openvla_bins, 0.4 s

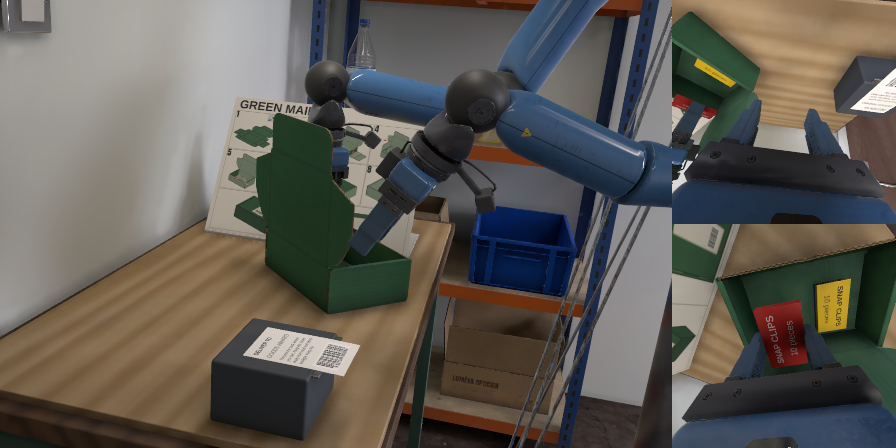R -29 -16 1150, -7 96 28, 50 28 -82, 54. L 46 14 885, -54 72 43, -36 26 -89, 61. Base. Camera 437, 7 -96 -28

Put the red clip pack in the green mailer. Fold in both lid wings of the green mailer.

127 141 133 128 126 127 134 128 128 128 128 128 128 167 128 128 128
